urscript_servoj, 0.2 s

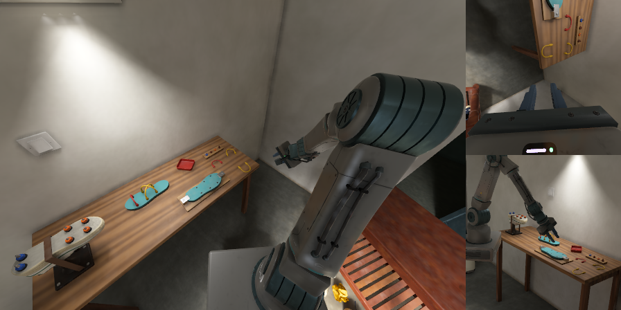R joints 36 16 14 128 69 20 -30, 532 -114 275, 57 17 -80, 66 49 57, 29. Torso joints 590. Base. Camera 5 145 825, 72 -5 -70, -7 -100 0
servoj([0.6354, 0.2871, 0.2459, 2.2319, 1.2124, 0.3531, -0.5304])
rq_move(188)
set_torso([0.590])
set_base([0.000, 0.000, 0.0000])

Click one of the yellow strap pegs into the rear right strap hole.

servoj([0.5806, 0.4452, 0.3004, 2.1162, 1.0923, 0.2666, -0.6742])
